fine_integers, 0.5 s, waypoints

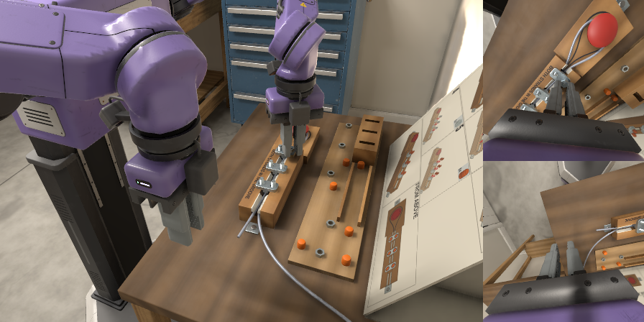R 418 -276 143, 0 0 -100, 1 100 0, 18. L 452 40 62, 0 0 -100, 84 55 0, 12. Base. Camera 623 -520 472, -36 71 -60, 91 42 -5
41755,-27648,14296,-195,-31371,21,1764,45195,3981,6163,-14948,-27565,-33,1223,0,0,0

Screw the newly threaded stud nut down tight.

41778,-27681,14264,-197,-31368,13,1764,45546,4230,6150,-9365,-29980,-87,2723,3,0,-3
